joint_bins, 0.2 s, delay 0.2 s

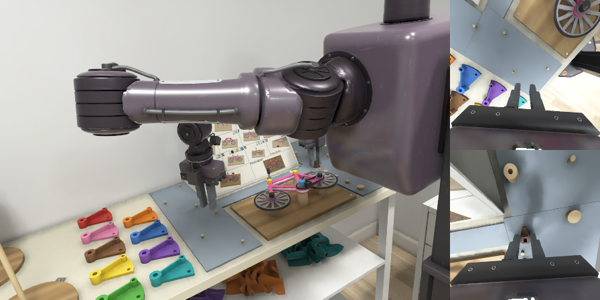R joints 88 40 -111 82 -67 1 141, 524 -245 826, -1 0 -100, -14 -99 0, 22. L joints 112 66 -121 122 -76 2 81, 390 280 930, 0 0 -100, -89 -45 0, 19. Torso joints 738. Base. Camera -305 587 1376, 81 -44 -37, -52 -84 -13

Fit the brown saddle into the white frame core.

138 130 125 133 125 133 131 51 128 128 128 128 129 128 128 44 129 128 128 128
